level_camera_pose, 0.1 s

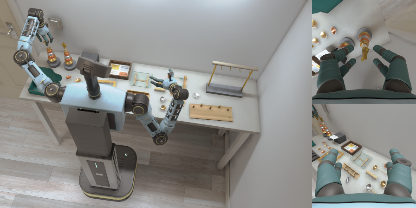R 117 1335 1044, -46 34 82, 87 0 49, 112, tips 19 -66 131, 19 66 131, -19 66 131, -19 -66 131. L -652 1375 1337, 0 100 0, -80 0 61, 42, tips 19 28 130, 19 -30 131, -19 -28 130, -19 32 130. Base. Camera 1608, 5 85 53, 100 -6 0
R529834511454534582587500549112t500500500i500500500m500500500r500500500 L337844584500600500420500561042t500500500i500500500m500500500r500500500 B500500500

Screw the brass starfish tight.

L337844584500600500400500502037t500499500i500504501m500501501r500494501
